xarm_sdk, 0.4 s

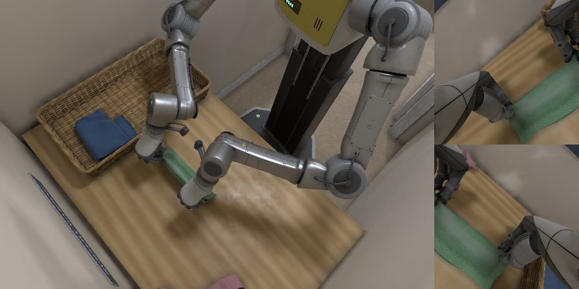R 646 -23 74, -20 -4 -98, 96 19 -21, 1, tips 16 37 135, 28 52 135, 6 56 137, -12 52 131. L 621 164 73, -21 -1 -98, -98 -6 21, 0, tips 17 -40 135, 20 -56 136, 6 -55 136, -11 -52 132. Base. Camera 809 440 1089, -31 -34 -89, -80 60 6
right.set_servo_cartesian([645.6, -23.0, 73.6, -167.9, 0.2, 101.4])
right.set_gripper_position(9)
right.move_thumb(16.3, 37.1, 134.9)
right.move_index(28.1, 52.4, 135.2)
right.move_middle(6.2, 56.5, 136.7)
right.move_ring(-11.6, 51.7, 131.2)
left.set_servo_cartesian([621.3, 163.8, 73.4, 167.9, 0.0, -86.7])
left.set_gripper_position(0)
left.move_thumb(16.7, -39.7, 135.2)
left.move_index(19.8, -56.5, 136.1)
left.move_middle(6.0, -54.9, 135.7)
left.move_ring(-11.4, -51.7, 131.6)
base.move(0.0, 0.0, 0.0)

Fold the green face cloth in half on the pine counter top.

right.set_servo_cartesian([664.9, -20.8, 56.4, -168.1, 0.1, 101.4])
right.set_gripper_position(0)
right.move_thumb(20.3, 67.4, 122.8)
right.move_index(21.4, 38.3, 129.1)
right.move_middle(5.3, 45.5, 130.7)
right.move_ring(-11.6, 51.4, 131.1)
left.set_servo_cartesian([640.1, 166.3, 56.2, 168.1, 0.0, -86.7])
left.move_thumb(20.0, -68.9, 122.6)
left.move_index(21.2, -37.7, 128.1)
left.move_middle(5.7, -46.2, 131.3)
left.move_ring(-11.4, -51.6, 131.6)
